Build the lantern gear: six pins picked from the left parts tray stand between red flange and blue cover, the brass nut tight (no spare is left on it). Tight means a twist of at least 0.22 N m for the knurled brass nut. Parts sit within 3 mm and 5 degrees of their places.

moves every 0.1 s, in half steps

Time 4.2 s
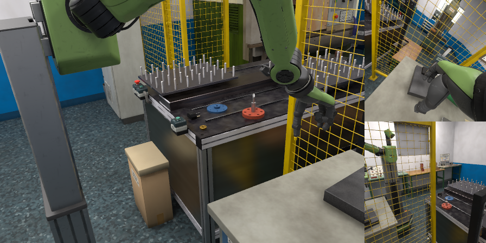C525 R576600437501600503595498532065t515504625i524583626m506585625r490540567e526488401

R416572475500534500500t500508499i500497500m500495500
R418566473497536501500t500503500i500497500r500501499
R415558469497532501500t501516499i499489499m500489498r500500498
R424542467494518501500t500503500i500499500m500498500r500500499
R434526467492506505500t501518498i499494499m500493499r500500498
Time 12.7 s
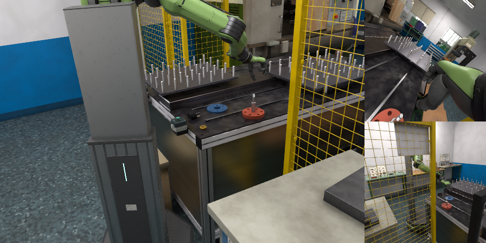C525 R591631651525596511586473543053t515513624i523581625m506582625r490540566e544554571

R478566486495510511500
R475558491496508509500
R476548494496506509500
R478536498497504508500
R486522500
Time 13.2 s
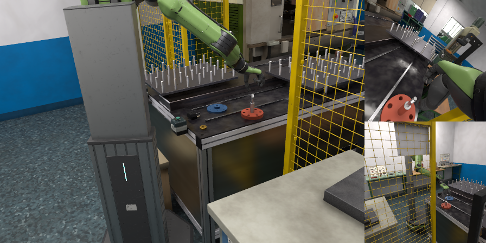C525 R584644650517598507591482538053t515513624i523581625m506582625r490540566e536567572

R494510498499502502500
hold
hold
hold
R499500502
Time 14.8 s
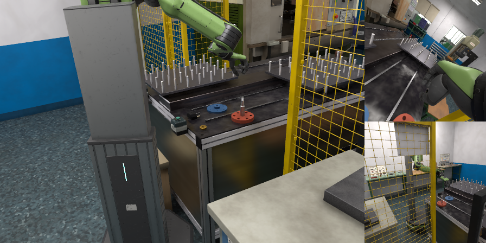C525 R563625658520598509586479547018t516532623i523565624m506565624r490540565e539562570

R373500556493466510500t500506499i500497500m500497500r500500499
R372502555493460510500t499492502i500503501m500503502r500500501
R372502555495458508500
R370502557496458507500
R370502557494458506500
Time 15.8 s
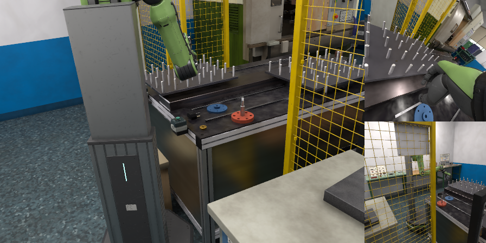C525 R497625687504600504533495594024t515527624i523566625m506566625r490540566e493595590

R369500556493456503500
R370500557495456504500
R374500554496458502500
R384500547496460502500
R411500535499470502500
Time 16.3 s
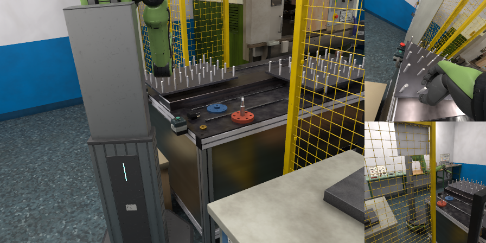C525 R467625700501600500499500600024t515527624i523566625m506566625r490540566e467596606

R440500523499480502500
R469502511
hold
hold
hold
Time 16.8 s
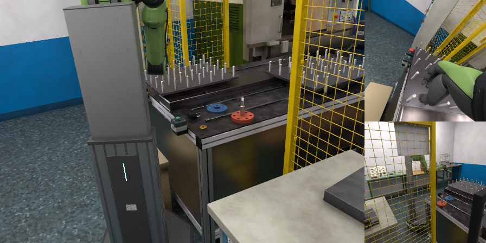C525 R457625704500600500486501599024t515527624i523566625m506566625r490540566e462594610

R497516501503502502500
R497536501505506503500
R498556499506510506500
R501562498506512506500
R501564498505508503500
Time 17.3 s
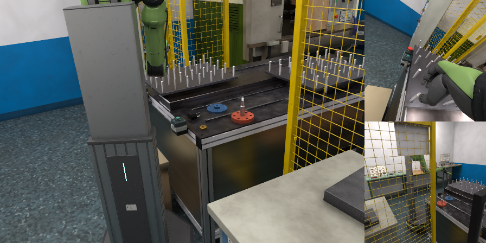C525 R456635704497600503493497600024t515527624i523566625m506566625r490540566e462595606

R500560500503504502500
R499550502
R500536500
R500518500
hold
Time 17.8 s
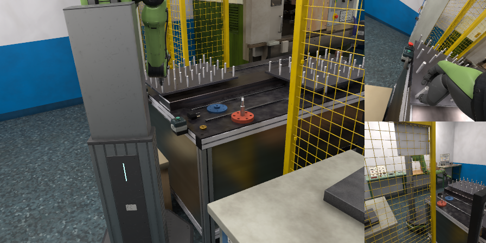C525 R456647704496600505495495600024t515527624i523566625m506566625r490540566e463596605

R500500500500500500500
R500500500
Rt500504500i500497500m500496500
R504500500i500496500m500495500
R506500502t500504500i500496500m500495500
Rt500504500i500496500m500494500
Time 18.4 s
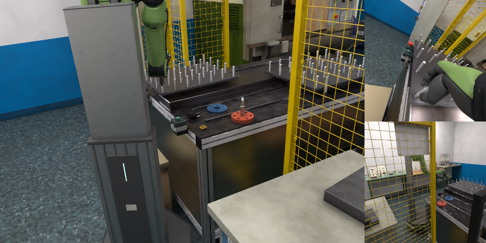C525 R457647704496600505495495600016t515531624i523563625m506562626r490540566e463596605

R502500501500500500500i500496500m500495500
Rt500503500i500495500m500494499
Rt500501500i500495500m500499499
Rt500499500i500495500
Ri500495500
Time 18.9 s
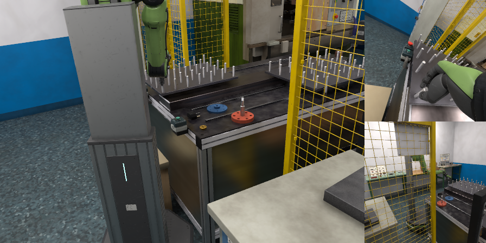C525 R457647705496600505495495600009t515533624i523556625m506558625r490540566e463596605

Ri500495500
Rt500504499i500499499m500499499r500500499
R501496498t500506499m500498500r500500497
R501480498502500501500i500500499m500498500
R502462497503502502500i499498499m500497499r500500497
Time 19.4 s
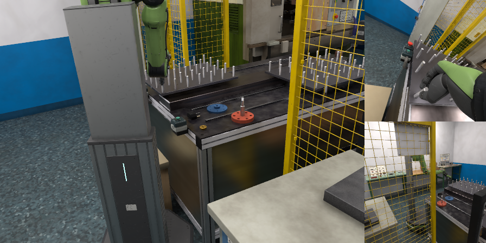C525 R457645704496600505495495600007t515534624i524554625m506558626r490540564e463596605

R505448496503504502500r500501498
R510444492502506504500r500501498
R522448488501510506500i500499500
R534458481500514504500
R545468474498518503500
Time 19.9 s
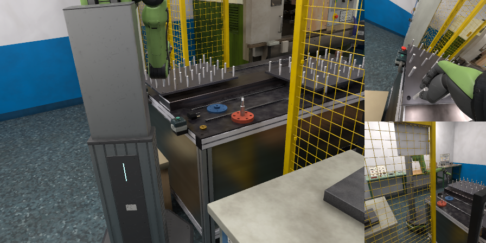C525 R461632702494600507503493600006t515534624i524554625m506557625r490541561e466597602

R554478468496520502500
R564486463494522501500
R572492459494524501500
R576498456493528500500
R578500457492530502500
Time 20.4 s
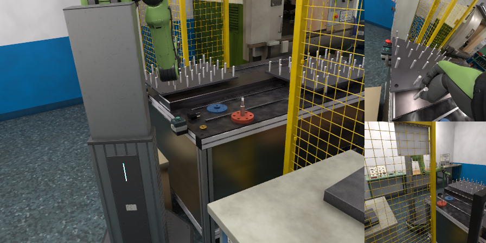C525 R478629692493600504524498597006t515534624i524554625m506557625r490541561e478598594

R580498457492532502500
R579500456493534500500
R580500454494536501500
R581500452497538501500
R581498452497542501500
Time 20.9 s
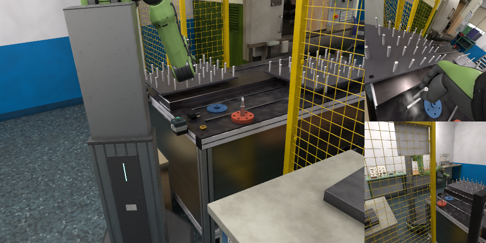C525 R498629680492600502553503585006t515534624i524554625m506557625r490541561e495595586

R581498452496546502500
R582500451495554504500
R582500451495560504500
R580498450496564502500
R579498448497568501500
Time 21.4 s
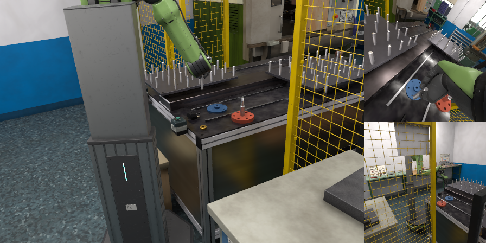C525 R519629667490599503587507549006t515534624i524554625m506557625r490541561e511588580

R577498447498568496500
R574498448497564493500
R570498450497560491500
R569498449498556489500
R568496451497554486500
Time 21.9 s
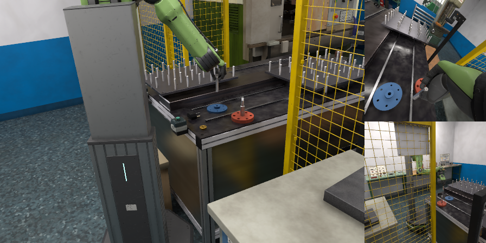C525 R538629654498600505600502495006t515534624i524554625m506557625r490541561e520582579

R565498451498552484500
R563498455498550484500
R558498459495548485500
R546498470496546488500
R532498480497542491500
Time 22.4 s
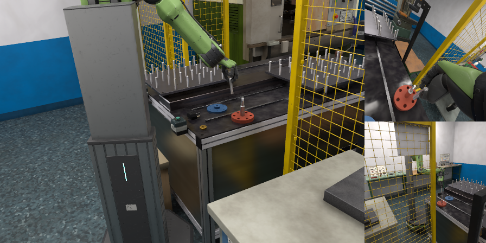C525 R553629644511599501589490456006t515534624i524554625m506557625r490541561e524579581

R516498489499526494500
R505498496498510499500
hold
R498498499500500500500
hold
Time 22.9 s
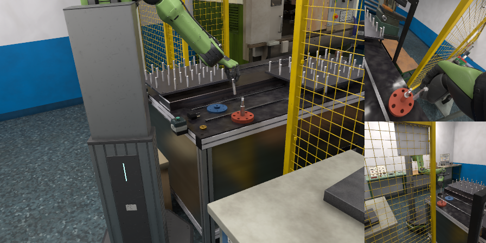C525 R556629642514599498580487442006t515534624i524554625m506557625r490541561e524580584

R500502500
R497518501501504503500
R494536498502510504500
R496550500502522504500
R499560502502532504500
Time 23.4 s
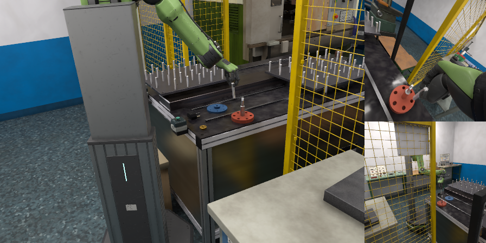C525 R555636642512599498576490436006t515534624i524554625m506557625r490541561e521582586

R501566503501534503500
R502566501501530503500
R503564499501526503500
R503562499502522504500
R502552501503518502500
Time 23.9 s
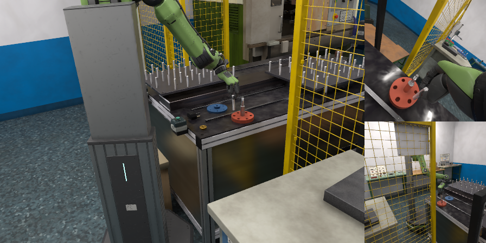C525 R556653642507600496557493418006t515534624i524554625m506557625r490541561e514585598

R500538500502512501500
R500520500502506501500
hold
hold
hold
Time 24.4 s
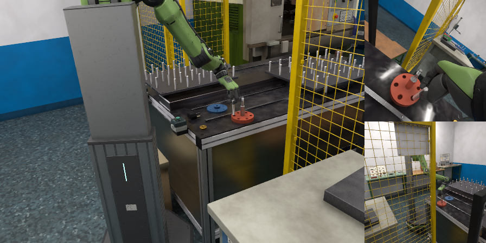C525 R556659642507600497552494415006t515534624i524554625m506557625r490541561e513585602

hold
hold
hold
hold
R502500501502494501500
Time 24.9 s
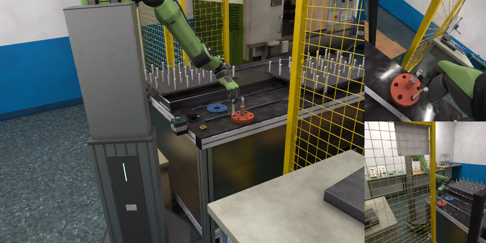C525 R556659642507600497552494415006t515534624i524554625m506557625r490541561e513585602

R504502505502490504500
R504504505501492503500
R502504501
R499506497
R499508494
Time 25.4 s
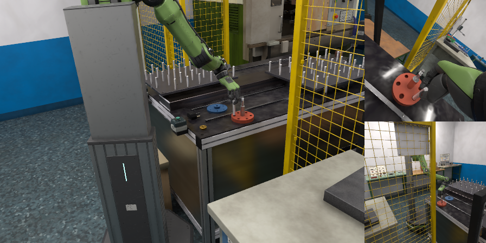C525 R557660643505600498556495417006t515534624i524554625m506557625r490541561e513585601

R499508494
R500508496500502500500
R500512500502504501500
R499514502
R499508502
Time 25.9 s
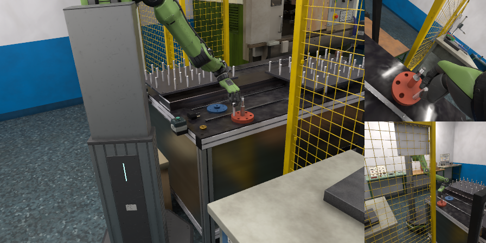C525 R557663642505600498555496416006t515534624i524554625m506557625r490541561e512585603

R500502500500502500500
hold
hold
R499500502t499503499
Rt500501500i500499500m500499500
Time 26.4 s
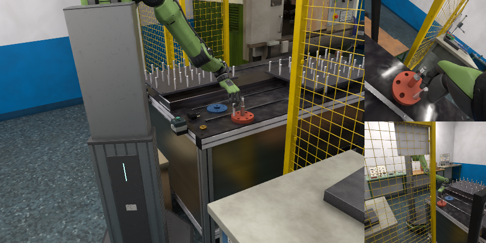C525 R557663642505600499554496416006t515534624i524554625m506557625r490541561e512585603

Rt500499500i500501500m500501500
R500494500500496500500t500498500i500503500m500502500
R500472500500480500500t500497500i500504500m500504500
R501448498497462501500t500496500i500505500m500505500
R501420498494450501500t500495500i500510500m500507500r500499502
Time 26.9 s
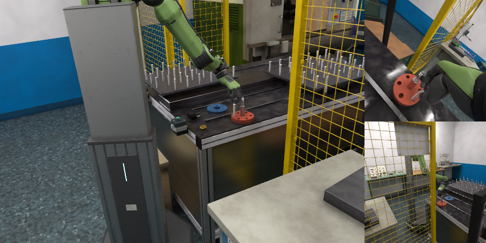C525 R557656642504600498568496427016t515530625i524559625m506563625r490541561e514585596

R495404504493446500500t500497500m500505500r500499503
R476406523495442504500r500499504
R453424543499438509500
R435452560502432516500
R422476569505428518500r500500501
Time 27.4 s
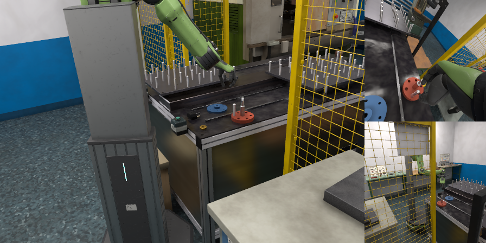C525 R546637651499600498597501475024t515527624i524566625m506567626r490540565e520583584

R418492575507426519500
R416500579506426516500
R413502579506428513500
R413502579508428510500
R413502579508430505500
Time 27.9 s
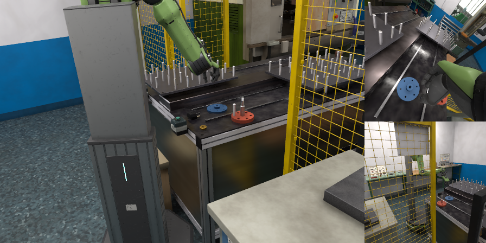C525 R525636671488599499591511540024t515527625i524566625m506567626r490540566e511588586

R411502578508432503500
R411500578507434500500
R411500578509438497500
R411502578509442497500
R411502576508448495500
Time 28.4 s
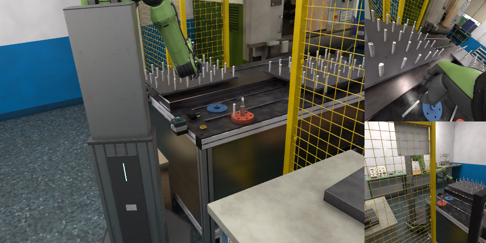C525 R504636689491600499559507580024t515527625i524566625m506567626r490540566e496594596

R411500576509454497500
R412500574509458497500
R413502572507464497500
R419506569504468498500
R435522556502472497500
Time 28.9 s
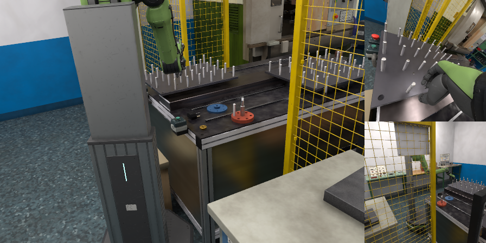C525 R483637709494600502527500596024t515527625i524566625m506567626r490540566e479594611

R453540539499476494500
R474548519498480492500
R490544505498484492500
R498528499499490494500
R500510500499496497500
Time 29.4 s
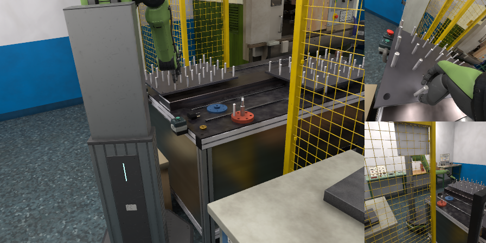C525 R476647714500600499510501600024t515527625i524566625m506567626r490540566e475592617

hold
hold
Rt500506500i500496500m500495500
hold
Rt500505500i500495500m500494500
Rt500505500i500495500m500494500
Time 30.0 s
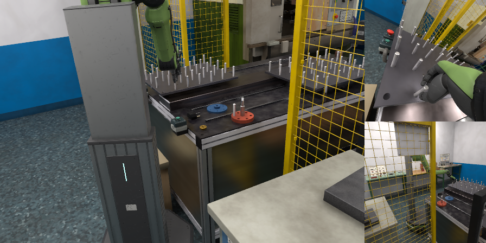C525 R476647714500600499509501600014t515533625i524562625m506561626r490540566e475592617

Rt500505500i500495500m500494500
Rt500505500i500495500m500494500
Rt500500499i500495500m500499500
Rt501505498i499499499m500497498r500500499
Rt501507498r500500497
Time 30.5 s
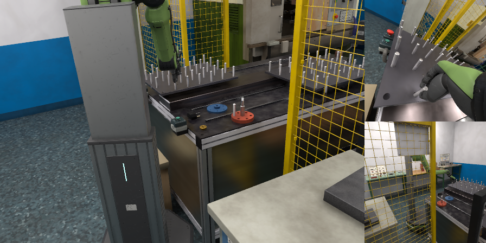C525 R476647714500600499510501600008t515534625i524557626m506557626r490540566e475592617

hold
R500488500t500506499m500498499r500500497
R498470499t500504499i500497500r500501498
R504456493500502500500
R514452485500506500500
